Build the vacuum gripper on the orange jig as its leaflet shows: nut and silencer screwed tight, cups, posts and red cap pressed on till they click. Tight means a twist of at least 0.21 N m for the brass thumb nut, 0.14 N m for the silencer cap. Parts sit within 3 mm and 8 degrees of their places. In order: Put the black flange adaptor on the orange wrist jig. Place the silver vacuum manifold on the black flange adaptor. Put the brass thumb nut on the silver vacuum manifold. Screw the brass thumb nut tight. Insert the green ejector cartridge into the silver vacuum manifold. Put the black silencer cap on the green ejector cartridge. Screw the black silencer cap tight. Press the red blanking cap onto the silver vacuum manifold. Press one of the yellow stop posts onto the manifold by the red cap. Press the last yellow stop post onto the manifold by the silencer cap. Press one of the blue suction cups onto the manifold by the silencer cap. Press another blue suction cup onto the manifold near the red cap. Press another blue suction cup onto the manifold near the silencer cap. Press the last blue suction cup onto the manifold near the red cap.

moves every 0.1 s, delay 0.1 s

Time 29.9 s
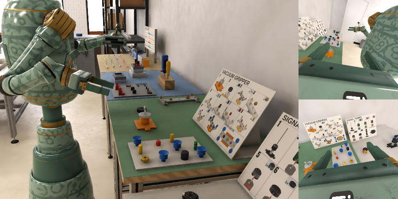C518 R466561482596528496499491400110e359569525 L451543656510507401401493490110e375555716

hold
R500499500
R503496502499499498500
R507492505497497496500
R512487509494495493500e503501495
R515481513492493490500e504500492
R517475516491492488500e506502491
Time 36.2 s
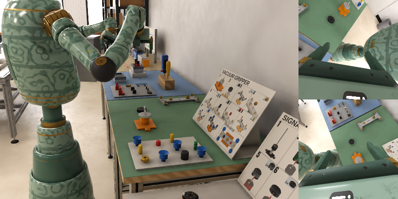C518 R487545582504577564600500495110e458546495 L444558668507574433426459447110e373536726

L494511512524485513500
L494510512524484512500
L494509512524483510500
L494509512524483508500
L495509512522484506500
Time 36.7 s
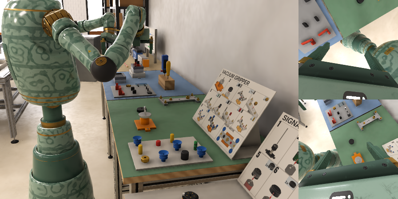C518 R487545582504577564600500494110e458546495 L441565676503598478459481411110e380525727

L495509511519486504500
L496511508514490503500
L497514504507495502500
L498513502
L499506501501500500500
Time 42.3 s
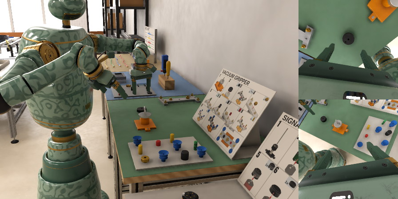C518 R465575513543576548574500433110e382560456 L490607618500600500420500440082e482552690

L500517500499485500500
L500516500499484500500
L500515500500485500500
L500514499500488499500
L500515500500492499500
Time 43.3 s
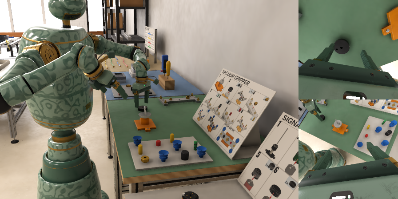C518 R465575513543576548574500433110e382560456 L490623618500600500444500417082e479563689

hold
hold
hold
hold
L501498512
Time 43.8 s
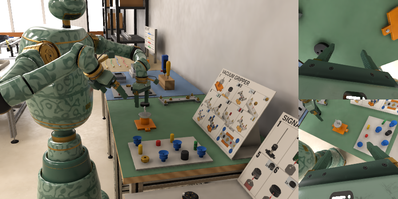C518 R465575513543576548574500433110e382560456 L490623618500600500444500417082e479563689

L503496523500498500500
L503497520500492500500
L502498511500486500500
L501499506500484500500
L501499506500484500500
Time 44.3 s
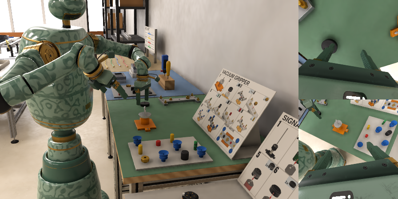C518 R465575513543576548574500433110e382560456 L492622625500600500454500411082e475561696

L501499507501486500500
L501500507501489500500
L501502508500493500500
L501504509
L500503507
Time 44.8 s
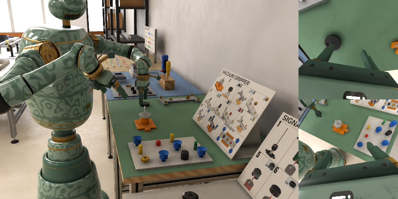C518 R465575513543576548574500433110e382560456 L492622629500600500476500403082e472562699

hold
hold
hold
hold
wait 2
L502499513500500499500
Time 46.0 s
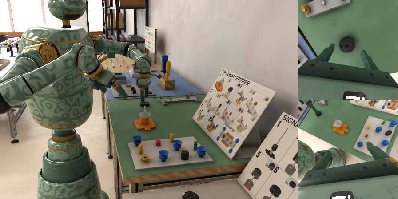C518 R465575513543576548574500433110e382560456 L495623641501600500476500403082e466559707

L500499501
hold
hold
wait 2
L499508500500501500500
L499516500500502501500
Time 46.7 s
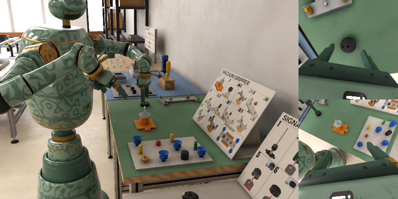C518 R465575513543576548574500433110e382560456 L495622642501600500476500403082e465559707

L499517501
L500514501500501500500
L499511500
L499507500
hold
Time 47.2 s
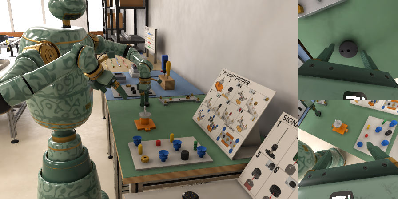C518 R465575513543576548574500433110e382560456 L495630642500600500474500404082e465562706

hold
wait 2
L500500500500500500460
L500500500500500500460
L500500500500500500460
L499499500500500500490
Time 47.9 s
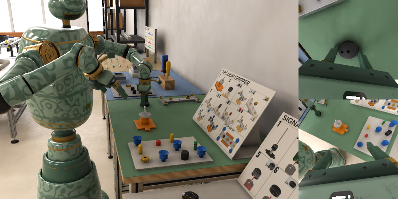C518 R465575513543576548574500433110e382560456 L495631642500600500474500404055e465562706

L499499500500500500490
L500500500500500500490
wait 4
L500492500
L500483498
L501477491500505500500
L502476482500511500500
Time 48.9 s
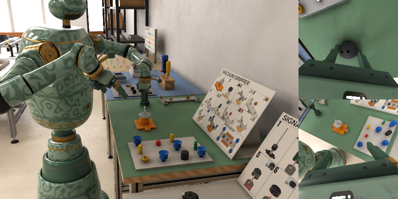C518 R465575513543576548574500433110e382560456 L495627641500600500473500404055e466560706

L503480474500523500500
L504485471500534500500
L504487470499539500500
L503488470499539500500
L503489470499540500500
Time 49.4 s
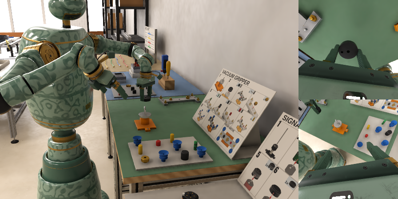C518 R465575513543576548574500433110e382560456 L496618628500600500432500427055e475558697

L503489470500540500500
L503489470500540500500
L503489469499540500500
L503489470499539500500
L503489470499540500500
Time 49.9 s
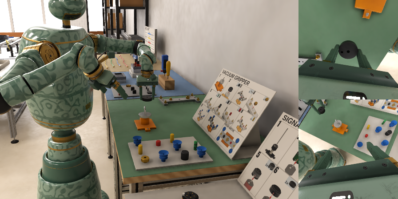C518 R465575513543577548574500433110e382560456 L498612611500600500400500495055e485553683

L503489470499540500500
L503489470500540500500
L503489470500540500500
L503489470499540500500
L503490470499539499500
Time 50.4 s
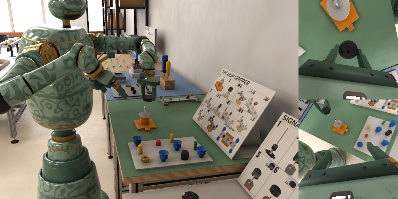C518 R465575513543577548574500433110e382560456 L499607594499600500424499565055e492545666

L503490470499539499500
L503490470500540500500
L503490471500538500500
L503491471500533500500
L503493473500525499500
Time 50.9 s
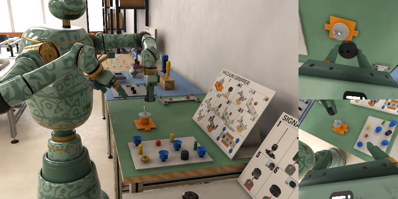C518 R465575513543577548574500433110e382560456 L501601576500600500495500600055e493536646

L502497479499515499500
L501502487499506500500
L500503494
hold
hold
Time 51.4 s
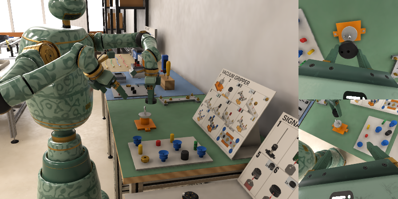C518 R465575513543576548574500433110e382560456 L501601568500600500514500599055e493536639

hold
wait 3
L493501501
L486503502
L484504502500501499500
L486505501
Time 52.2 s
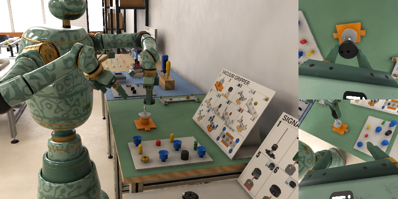C518 R465575513543576548574500433110e382560456 L498602569500600500514500599055e493537640

L490505501
L494505501
hold
L499501500
hold
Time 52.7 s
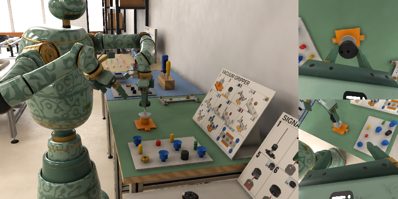C518 R465575513543576548574500433110e382560456 L494605569501600500514500599055e493538641

hold
hold
L500501501
L500503500
L500505500
L499505500
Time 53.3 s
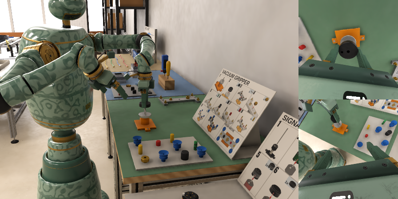C518 R465575513543576548574500433110e382560456 L494606569501600500514500599055e493539640

L499504501
L499504500
L500504500e500507501
L500505500
L500505501
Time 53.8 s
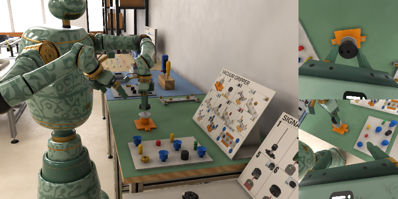C518 R465575513543576548574500433110e382560456 L494609569501600500514500599055e493541640

L499504501
L499504500
L499505500
L499505500
L499504500
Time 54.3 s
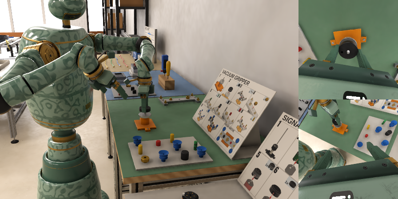C518 R465575513543576548574500433110e382560456 L494612569501600500514500599055e493543640

L499504500
L499504500
L499505500
L499505501
L499504501
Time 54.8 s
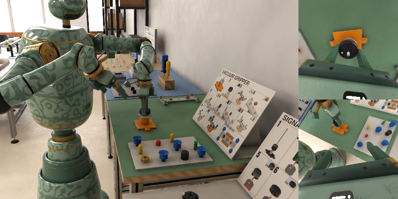C518 R466575513543576548574500433110e382560456 L494615569501600500514500599055e493545640

L499504500
hold
hold
hold
L499500500500500500517
hold
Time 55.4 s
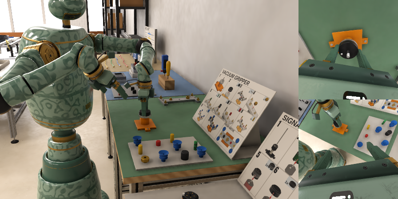C518 R465575513543576548574500433110e382560456 L494616569501600500514500599055e493546640

hold
hold
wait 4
L500486501500500500504
L502472503
L509471517500498500500
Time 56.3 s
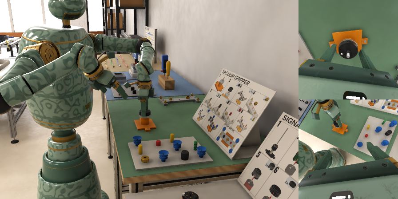C518 R466575513543576548574500433110e382560456 L494614569501600500514500599076e493545640

L517478533500496500500
L524489544500495500500
L527498548500494501500
L527503549501493501500
L527505548501494500500
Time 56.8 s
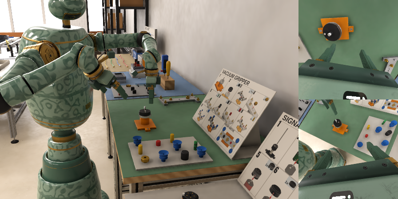C518 R465575513543576548574500433110e382561456 L504605586500600499507501600076e493538658

L527506549500494500500
L527507549500494500500e491505533
L527508549501493500500e490507530
L527508549501493500500
L527507548501494500500
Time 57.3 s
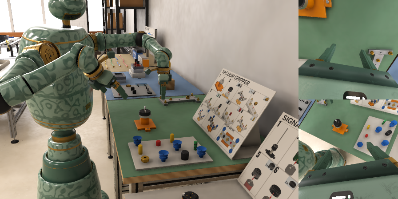C518 R465575513543576548574500433110e382561456 L520609613500600499495501600076e488540677

L527508549501494500500
L527508548500494499500
L527508548500494499500
L526507548501494500500
L526507547501494500500
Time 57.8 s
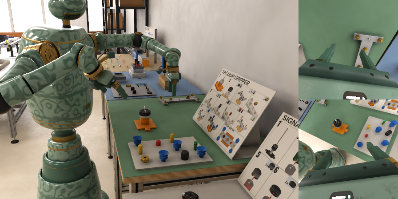C518 R465575513543576548574500433110e382560456 L537613642500600499482501598076e483542688

L523507542500495499500
L519507535500496499500
L513507524
L508507514
L504504506
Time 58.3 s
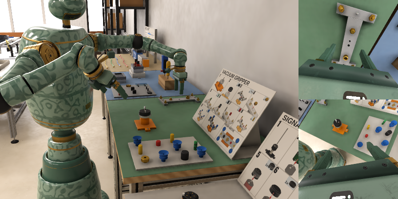C518 R465575513543576548574500433110e382560456 L547618660500600499475501597076e483545688

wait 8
L500499500
hold
hold
hold
L499507498
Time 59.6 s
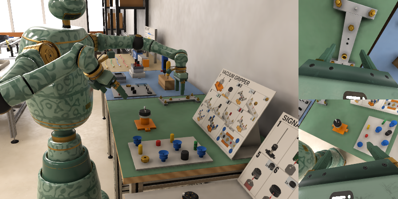C518 R465575513543576548574500433110e382560456 L548618661500600500475501597076e483545688

L499514496501500500500
L500518497
L500518498
L499517500
L500513500500500500500
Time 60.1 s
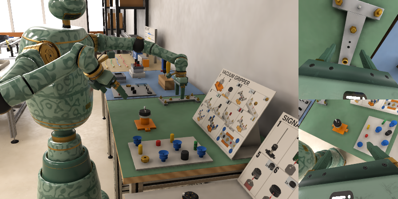C518 R465575513543576548574500433110e382560456 L548626660500600500475499597076e484549686

L500509500
L500506500
L499503500
hold
hold
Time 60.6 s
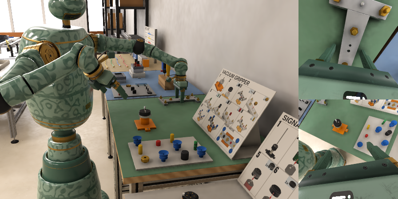C518 R465575513543576548574500433110e382560456 L548631660500600500475499597076e484552685

L500499500500500500460
L500499500500500500460
L500499500500500500460
L500499500500500500490
L500499500500500500490
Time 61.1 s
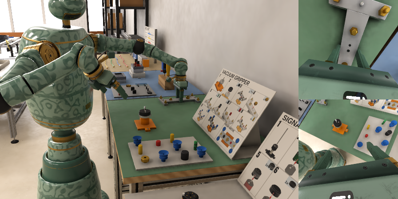C518 R465575513543576548574500433110e382560456 L548630660500600501475499597048e485552685

L500500500500500500490
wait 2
L499492500
L499483500
L500470500500499500500
L498460498500496500500
L491461487500491500500
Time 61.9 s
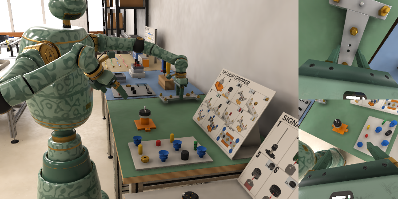C518 R466575513543576548574500433110e382560456 L548624660500600501475499597048e484548686

L484468476500487500500
L479476468500484500500
L476482465499483500500
L475486463499483500500
L475488463499483501500
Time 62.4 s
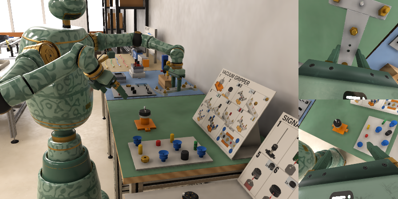C518 R466575513543576548574500433110e382560456 L540609647500600501452500587048e482540690

L475490463499484501500
L474491462500484500500
L475492462500484500500
L475492463499484501500
L475492463499483500500
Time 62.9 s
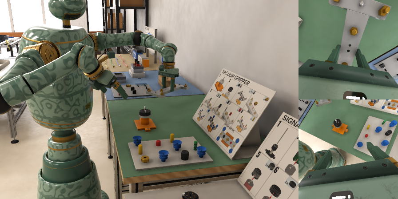C518 R465575513543576548574500433110e382560456 L524604625500600500424499565048e485539684

L474493463500483500500
L474493463500484501500
L475493463500484500500
L475492463499483500500
L475492463499484500500
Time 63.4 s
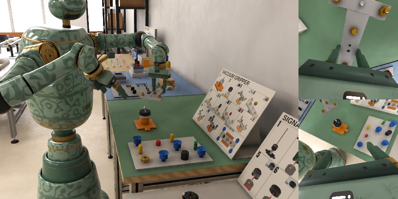C518 R466575513543577548574500433110e382560456 L510601605500600500407500537048e490540673

L475493464500484500500
L475493463500484500500
L475493463499483501500
L475494464499483501500
L475494464500484500500
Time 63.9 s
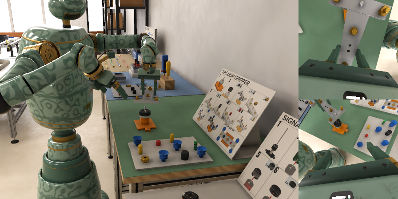C518 R465575513543577548574500433110e382560456 L498598587499600499400499508048e493541660

L475495464500485500500
L476497466500488500500
L479501470500491500500
L487507481499495500500
L494511493
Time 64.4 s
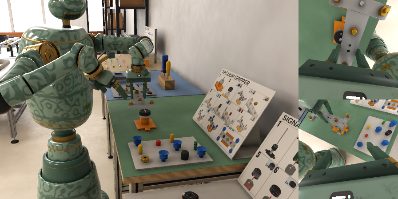C518 R465575513543576548574500433110e382560456 L484598567499600500402498481048e493544640

L498508500
L500502501500500500500
hold
hold
hold
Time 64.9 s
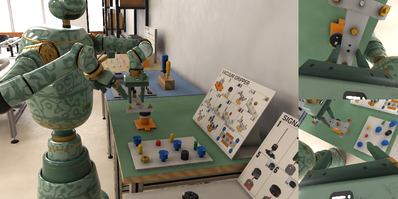C518 R465575513543576548574500433110e382560456 L484601567498600499402498481048e493546639

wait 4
L499498501
hold
hold
hold
L508500502e500503501
L517501504500500499500
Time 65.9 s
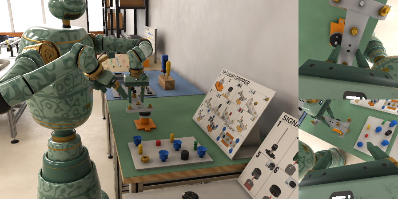C518 R465575513543576548574500433110e382560456 L484601567498600499402498481048e493546640

L520502505
L519503505
L514504504
L508504503
L503502501
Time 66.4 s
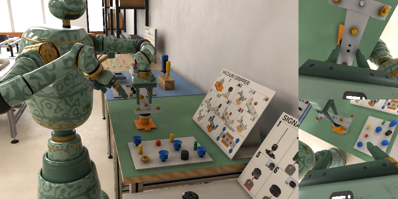C518 R466575513543576548574500433110e382560456 L493604569499600499402499481048e493547642

hold
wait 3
L500499500
L500500500
L499502500
L499503500
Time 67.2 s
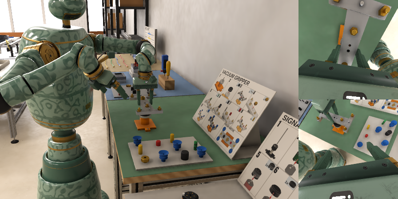C518 R466575513543576548574500433110e382560456 L494605569499600499402499481048e493548642

L499503501
L499503501
L499504501
L500504500
L500503500
